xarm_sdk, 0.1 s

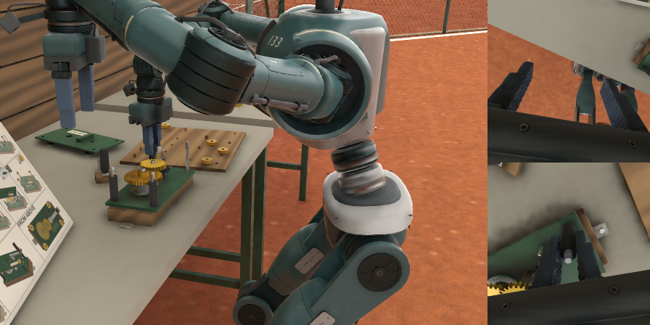R 413 -164 88, 0 -1 -100, -45 -89 1, 17. L 417 322 317, 0 0 -100, 0 -100 0, 80. Base. Camera 118 1154 559, 5 -93 -35, -100 -6 2
right.set_servo_cartesian([413.0, -164.2, 88.2, 179.7, -0.1, -26.9])
right.set_gripper_position(131)
left.set_servo_cartesian([416.6, 321.9, 317.3, 179.9, 0.2, 0.1])
left.set_gripper_position(618)
base.move(0.0, 0.0, 0.0)

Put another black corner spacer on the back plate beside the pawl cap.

right.set_servo_cartesian([412.9, -164.1, 80.5, 179.7, -0.2, -26.8])
right.set_gripper_position(0)
left.set_servo_cartesian([416.5, 322.0, 316.9, 179.9, 0.2, 0.1])
base.move(-0.1, 0.0, 0.0)
